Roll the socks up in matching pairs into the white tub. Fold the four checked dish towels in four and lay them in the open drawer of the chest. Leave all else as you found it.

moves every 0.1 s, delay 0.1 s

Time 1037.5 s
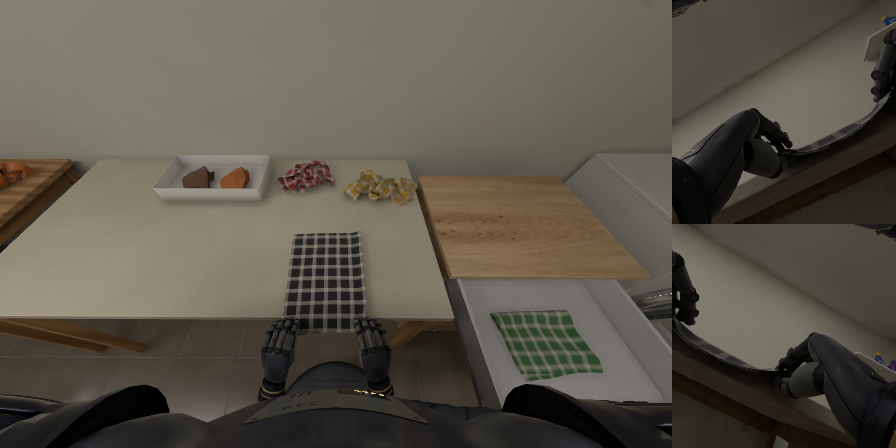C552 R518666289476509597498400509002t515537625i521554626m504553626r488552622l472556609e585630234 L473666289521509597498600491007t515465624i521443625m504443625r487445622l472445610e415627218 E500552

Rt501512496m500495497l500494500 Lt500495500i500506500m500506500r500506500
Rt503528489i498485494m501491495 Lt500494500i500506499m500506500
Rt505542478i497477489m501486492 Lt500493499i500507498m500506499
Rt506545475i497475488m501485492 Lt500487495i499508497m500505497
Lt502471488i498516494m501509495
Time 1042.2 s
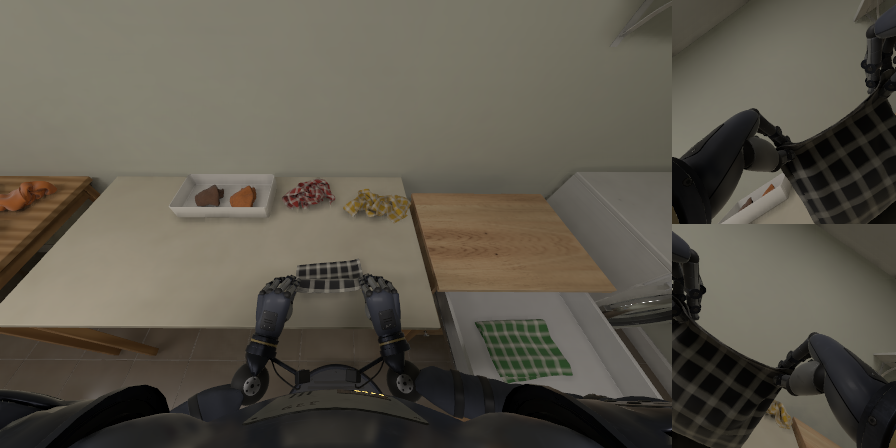C552 R520641308479550584488413548000t516539626i521552626m507553628r488547621l472549609e609617238 L474641307518550585489587451000t517460625i523447626m509448627r487453622l473451610e399616211 E500552

R500482499e499480500 L500482500e500480501
R500487500e498481500 L500487500e501481502
R500494500e498489500 L500493500e501489501
hold
hold
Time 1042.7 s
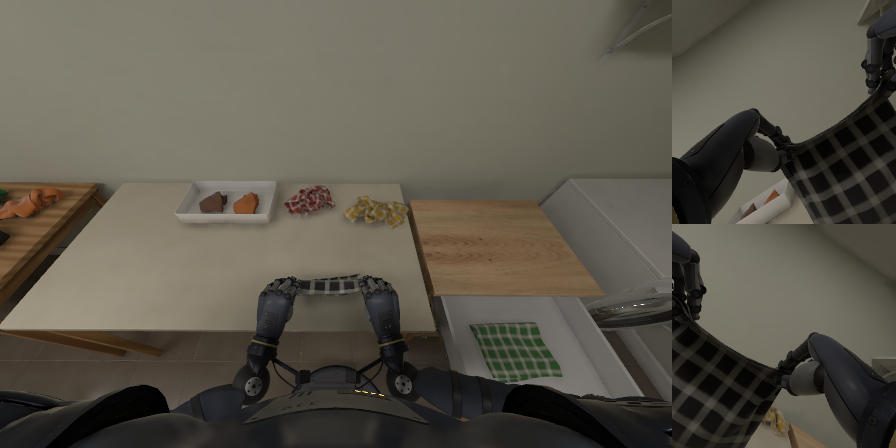C552 R520643308479550584488413548000t516539626i521552626m507553628r488547621l472549609e609617238 L474643308519550585489587451000t517460625i523447626m509448627r487453622l473451610e399616212 E500552

hold
hold
R502495505498500500500 L501495504499500500500
R503490511497500499500 L503491510497500500500
R503487514496500499500 L504488514496500501500
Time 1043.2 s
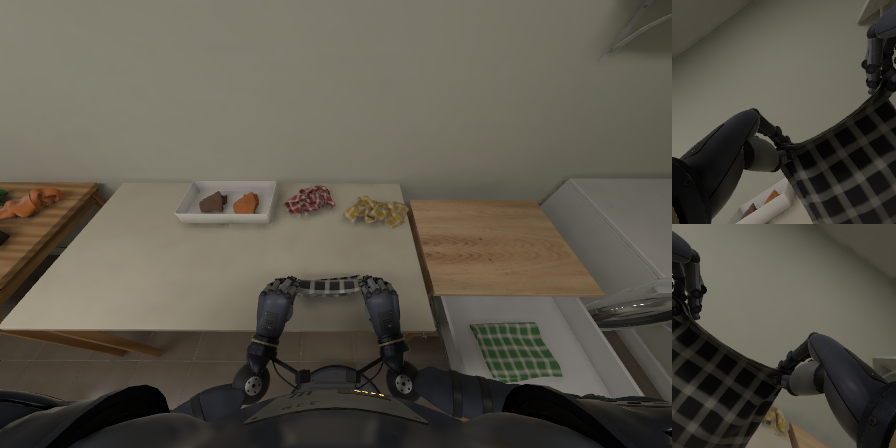C552 R520642309479551584488414549000t516539626i521552626m507553628r488547621l472549609e609617239 L474642308518550584489586451000t517460625i523447626m509448627r487453622l473451610e399616212 E500552

R503486515495501499500 L503486515495500501500
R504483517495501499500 L503483516495500501500
R504481517495500498500 L504481517494500501500
R504479518494500498500 L504479519494500501500
R505477520493500498500 L504477520494500501500
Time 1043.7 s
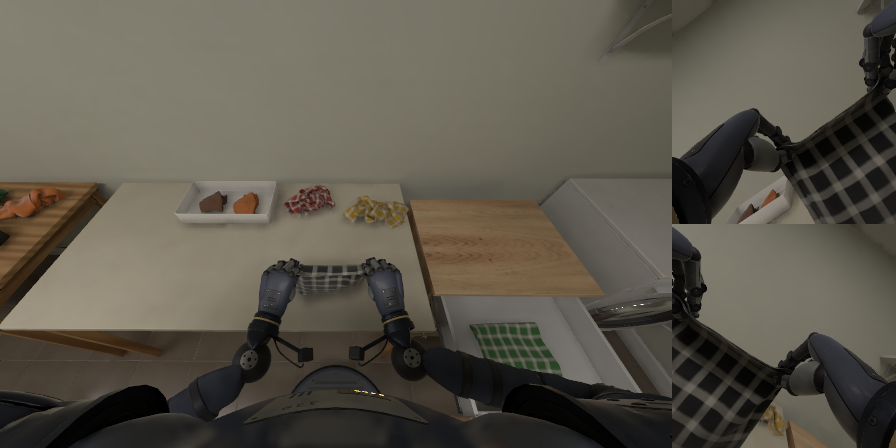C552 R522633318481559578486419558000t516539626i521552626m507553628r488547621l472549609e612614244 L477633317517560578487580442000t517460625i523447626m509448627r487453622l473451610e404620214 E500552

R505476520493500498500 L504476520493500501500
R504476519493500499500 L504476519493500502500
R503477517494500499500 L503477517494500502500
R503478515495500499500 L503478514494500501500e495500537
R503480512495501499500 L503480512495500501500e497499534
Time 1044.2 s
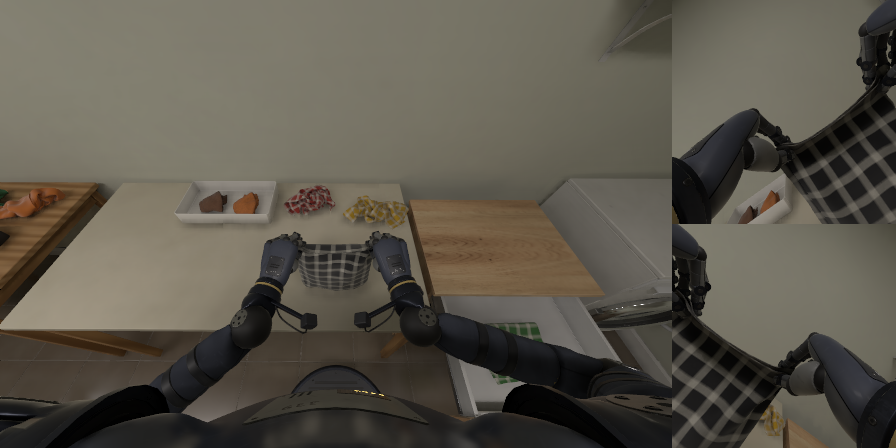C552 R524621328483569570484428567000t516539626i521552626m507553628r488547621l472549609e614610253 L478621327516569571486573433000t517460625i523447626m509447627r487453622l473451610e403623231 E500552

R502481511495501499500 L502482511495500501500e500499529
R501483509496500499500 L502483509496500501500e501500525
R501486508497499499500 L501485507497501501500e501499522
R501492505498500499500 L501492504
R501497501 L500497502
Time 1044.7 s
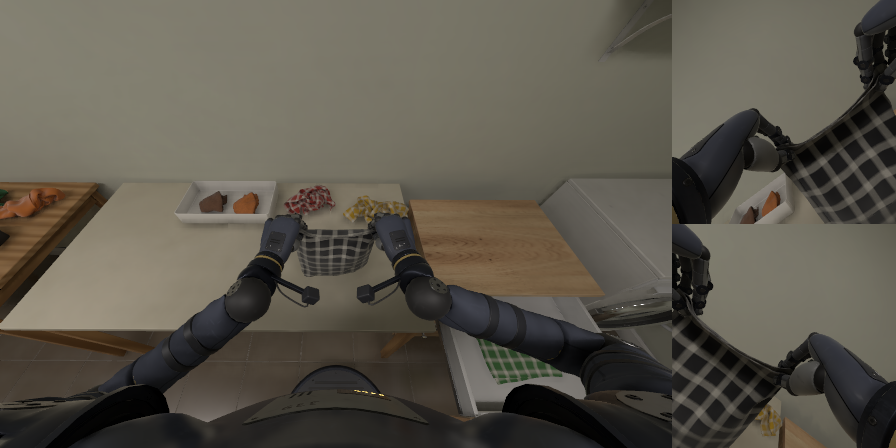C552 R525613333484574565483433572000t516539625i521552626m507553628r488547621l472549609e614607260 L480613332515574566484568428000t517460625i523447626m509447627r487453622l473451610e403622242 E500552

hold
hold
hold
E500509
E500528
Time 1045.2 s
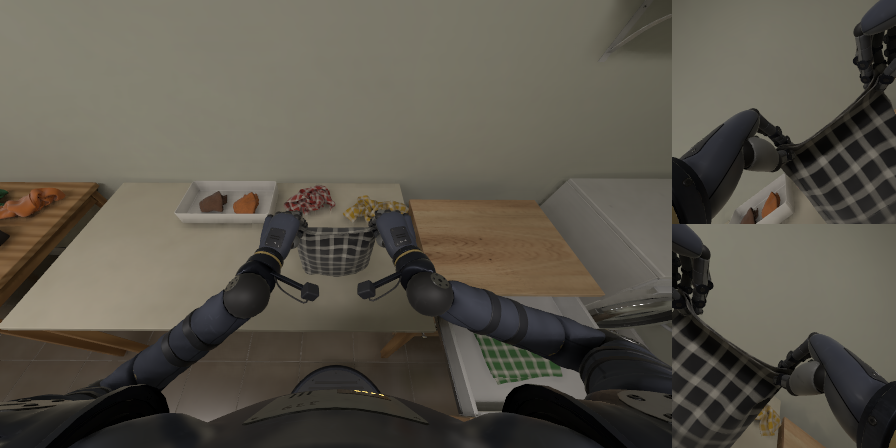C552 R525612333485575565483433573000t516539625i521552626m507553628r488547621l472549609e614607261 L480612332515574566484567428000t517460625i523447626m509447627r487453622l473451610e403622243 E500552

E500546
E500549
hold
hold
hold
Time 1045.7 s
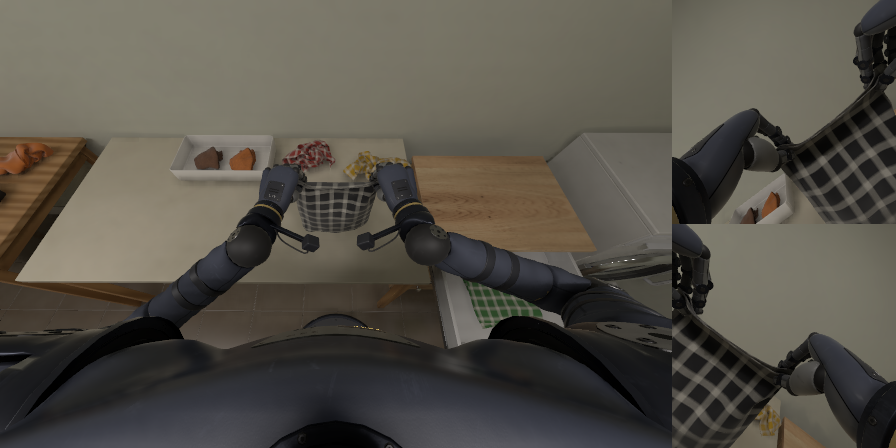C563 R526608336485575565483433573000t516539625i521552626m507553628r488547621l472549609e614603264 L480609335515574566484567428000t517460625i523447626m509447627r487453622l473451610e403618246 E500563

hold
hold
hold
hold
hold
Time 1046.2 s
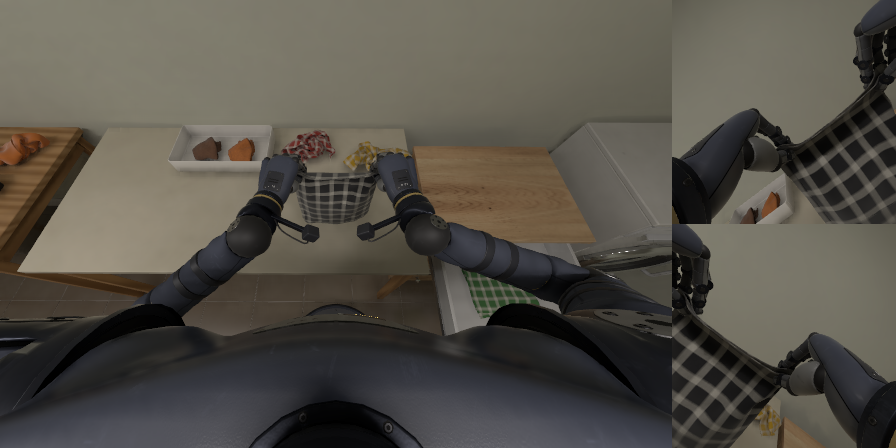C564 R526608336485575565483433573000t516539625i521552626m507553628r488547621l472549609e614603264 L480608336515574566484567428000t517460625i523447626m509447627r487453622l473451610e403618247 E500564

B499500496
B498500490
B498500483
B497500477
B495500471
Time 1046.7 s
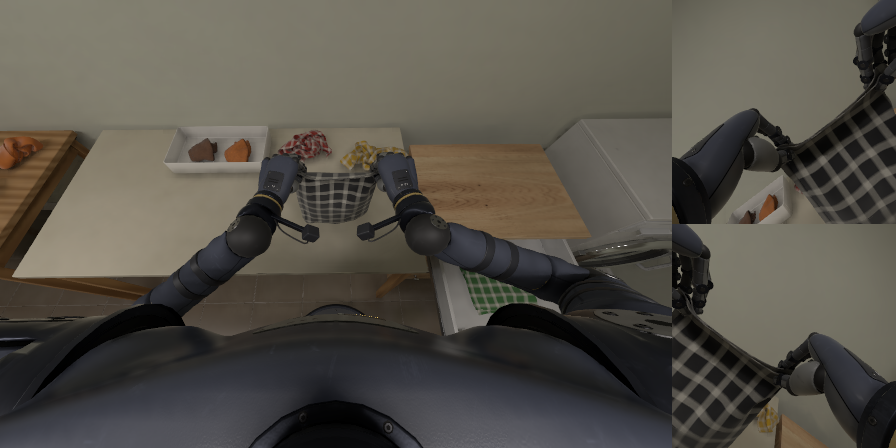C564 R526608336485575565483433573000t516539625i521552626m507553628r488547621l472549609e615603262 L480608336515574566484567428000t517460625i523447626m509447627r487453622l473451610e404618247 E500564

B494500465
L501499499 B493500459
R501499499 B493500454
B492500448
R501500500 B491501443
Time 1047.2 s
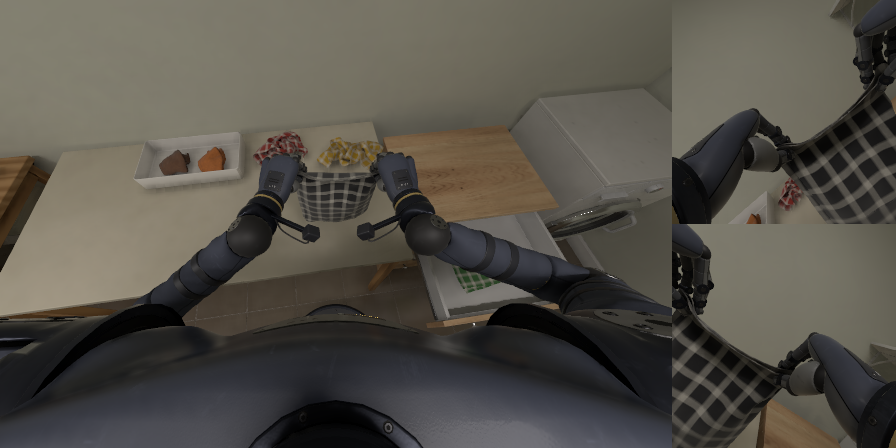C564 R526608336485575565483433573000t516539625i521552626m507553628r488547621l472549609e614603264 L480608336515574566484567428000t517460625i523447626m509447627r487453622l473451610e404618247 E500564

B490501438
B489501435
B488501431
L500500499 B488501427
B488501424
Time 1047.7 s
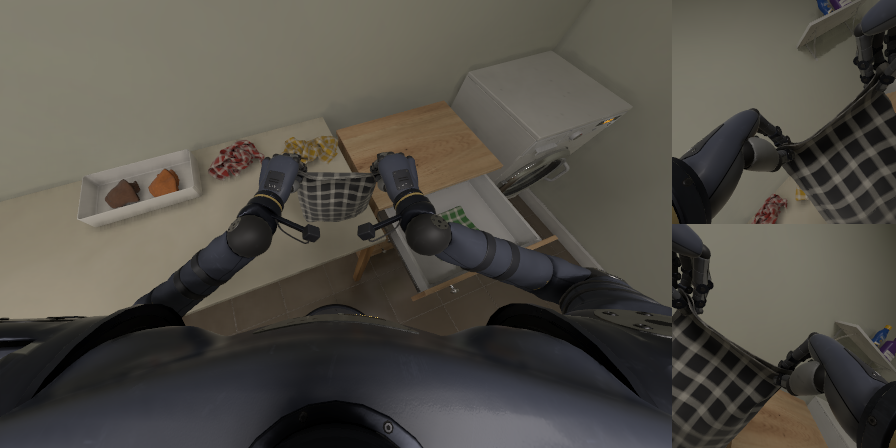C564 R526608336485575565483433573000t516539625i521552626m507553628r488547621l472549609e615602260 L480608336515574566484567428000t517460625i523447626m509447627r487453622l473451610e405618249 E500564

B487501421
B487501419
L500499499 B487501417
B487501416
R501500499 B486501415
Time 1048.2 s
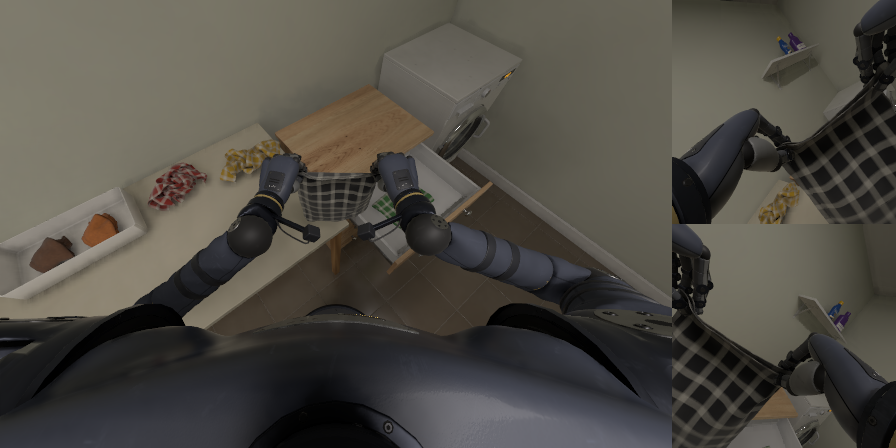C564 R526608336485575565483433573000t516539625i521552626m507553628r488547621l472549609e616602259 L480608336515574566484567428000t517460625i523447626m509447627r487453622l473451610e405618249 E500564

B486501415
B486501415
B486501416
B487501417
R499499500 B487501419
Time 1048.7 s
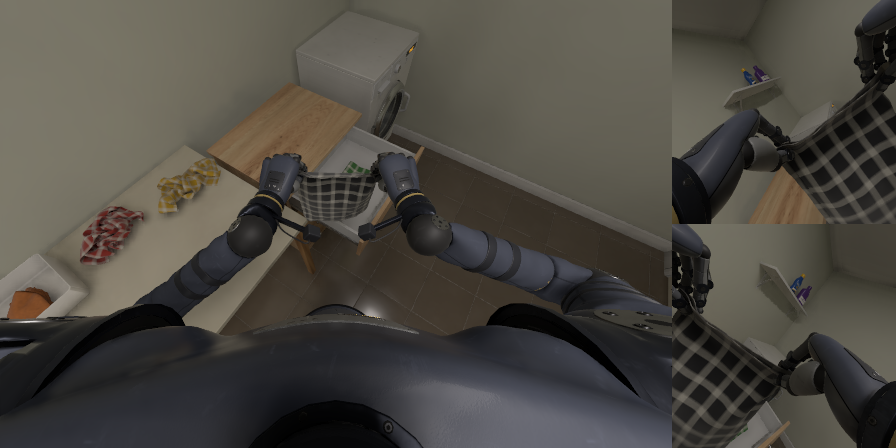C564 R526608336485575565483433573000t516539625i521552626m507553628r488547621l472549609e614602263 L480608336515574566484567428000t518460625i523447626m509448627r487453622l473451610e404618247 E500564

B487501421
B487501423
Li496526487 B488501426
B489501430
B490501434
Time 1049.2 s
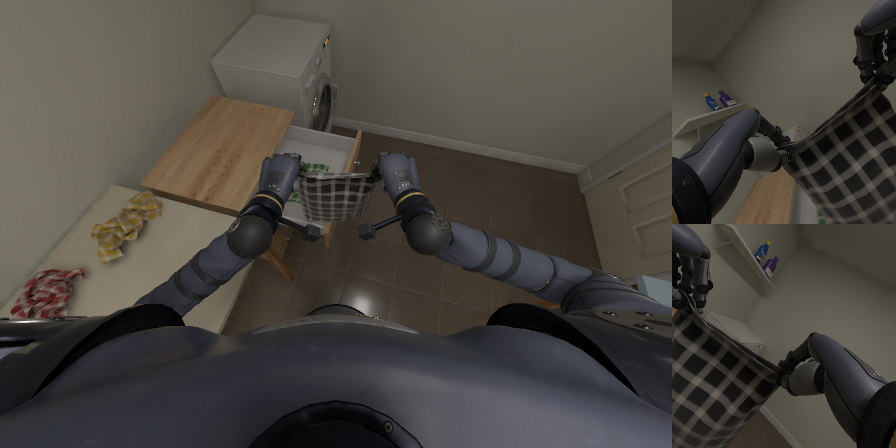C564 R526608336485575565483433573000t516539625i521552626m507553628r488547621l472549609e614602264 L480608336515574566484567428000t518459625i522447626m509448626r487453622l473451610e404618247 E500564

B490501439
B491501443
B492501448
R499500500 B492501453
L499500500 B493501459
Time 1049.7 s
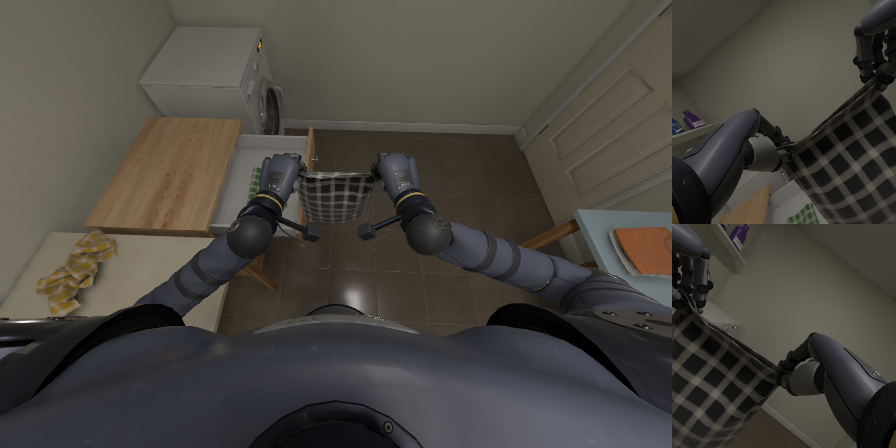C564 R526608336485575565483433573000t516539625i521552626m507553628r488547621l472549609e615602261 L480608336515574566484567428000t518459625i522447626m509448626r487453622l473451610e404618248 E500564

B494501465
B495501471
B496501477
L499500500 B498501483
R499500500 L498500500 B499501490
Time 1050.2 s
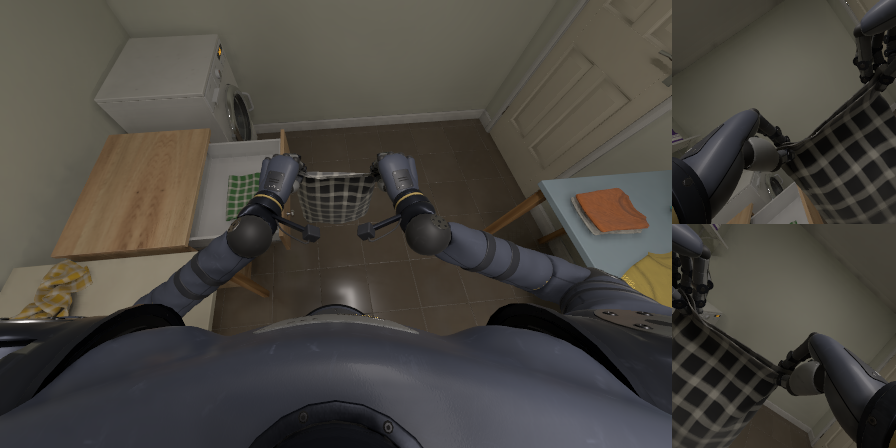C564 R526608336485575565483433573000t516539625i521552626m507553628r488547621l472549609e614602264 L480608336515574566484567428000t518459625i522447626m509448626r487453622l473451610e404618247 E500564

hold
B503501499
B508501500
B514501499
B520501497
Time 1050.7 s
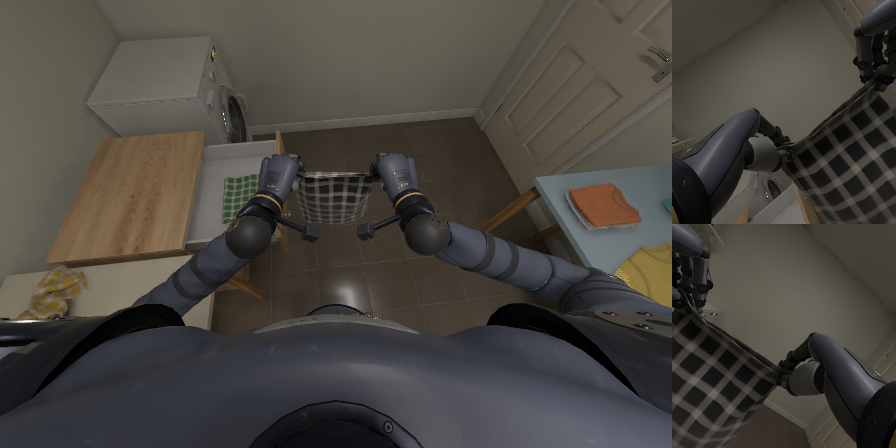C564 R526608336485574565483433573000t516539625i521552626m507553628r488547621l472549609e614603266 L480608336515574566484568428000t518459625i522447626m509448626r487453622l473451610e403618248 E500564

B526500495
B532500494
B537500495
B542500496
B547500495
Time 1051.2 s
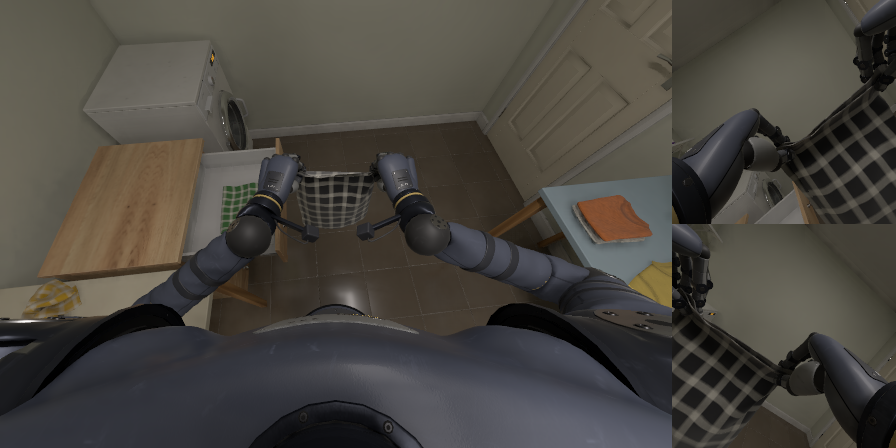C564 R525608336485575565483433573000t516539625i521552626m507553628r488547621l472549609e614603264 L480608336515574566484567428000t518459625i522447626m509448626r487453622l473451610e403618247 E500564

B552500495
B556499495
B559499495
B563499497
B566499498
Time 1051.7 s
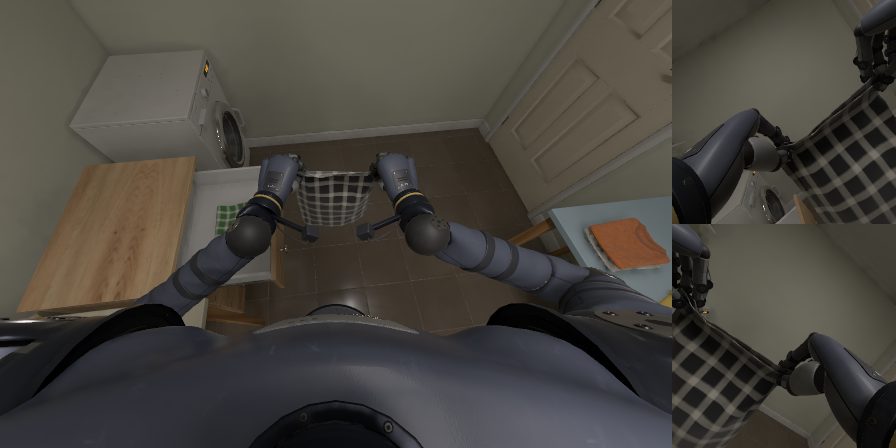C564 R526608336485575565483433573000t516539625i521552626m507553628r488547621l472549609e614603264 L480608336515574566484567428000t518459625i522447626m509448626r487453622l473451610e403618247 E500564

B568499498
B570499499
B572499500
B574499500
B574499501
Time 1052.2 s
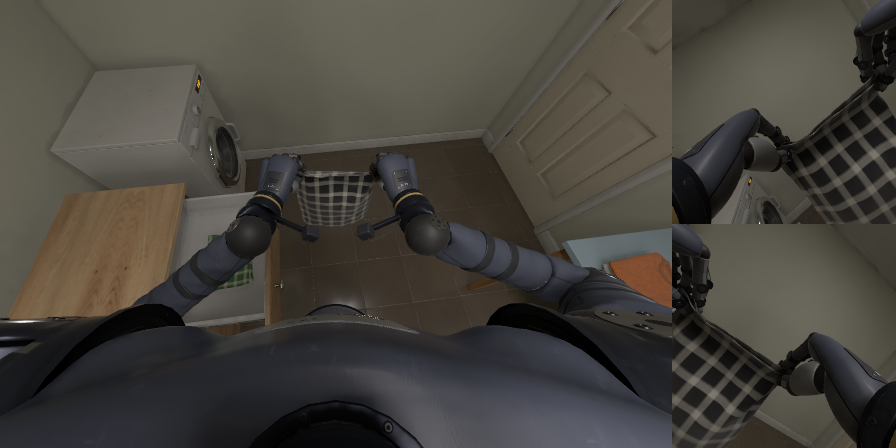C564 R526608336485575565483433573000t516539625i521552626m507553628r488547621l472549609e614603264 L480608336515574566484567428000t518459625i522447626m509448626r487453622l473451610e403618247 E500564

B574499501
B574500502
B573500502
B572500501
B570499500
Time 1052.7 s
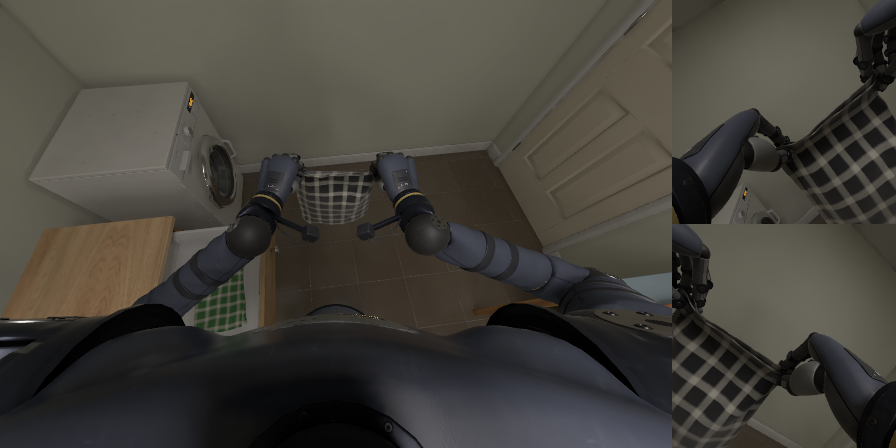C564 R526608336485575565483433573000t516539625i521552626m507553628r488547621l472549609e614603264 L480608335515574566484567428000t518459625i522447626m509448626r487453622l473451610e403618246 E500564

B567500500
B565500501
B562500500
B558500500
B554500500
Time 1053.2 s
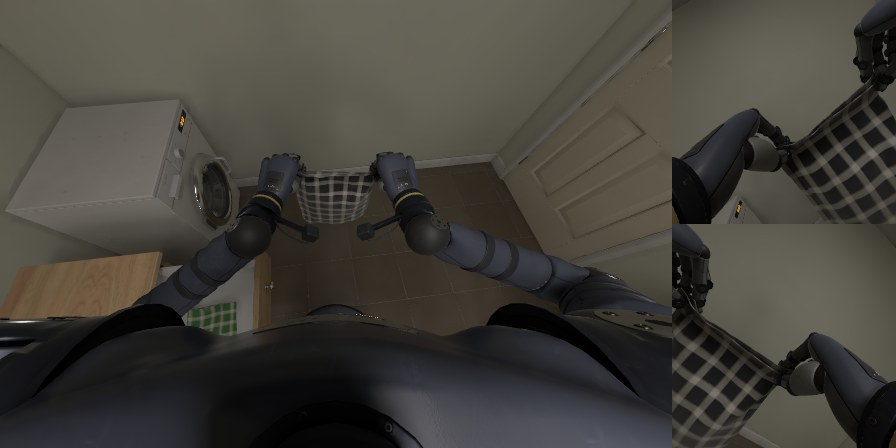C564 R526608336485575565483434573000t516539625i521552626m507553628r488547621l472549609e614603264 L480608335515574565484567428000t518459625i522447626m509448626r487453622l473451610e403618246 E500564

B550500500
B546500500
B541500500
B535500500
B530500500
